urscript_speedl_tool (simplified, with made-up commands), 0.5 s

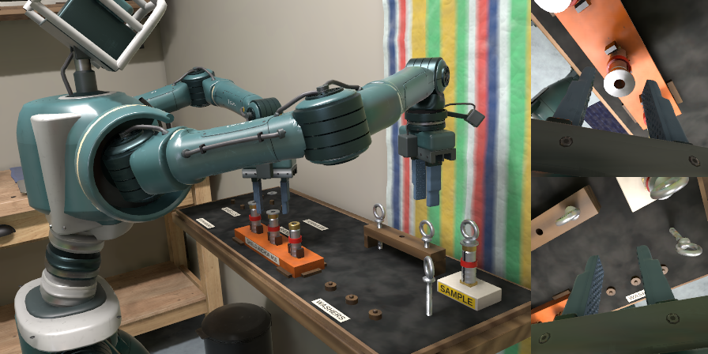R 261 296 908, 0 100 0, 23 0 -97, 34. L -14 366 1122, 0 100 -1, 96 0 -29, 47. Base. Camera 484, -2 25 97, 100 8 0

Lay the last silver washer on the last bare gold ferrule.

right: speedl(in_tool([0.000, 0.000, 0.000, 0.00, 0.00, 0.00]), a=5)
right: rq_move(175)
left: speedl(in_tool([0.081, -0.027, -0.041, 0.00, 0.00, 0.10]), a=5)
left: rq_move(145)
set_base([0.000, 0.000, 0.000])
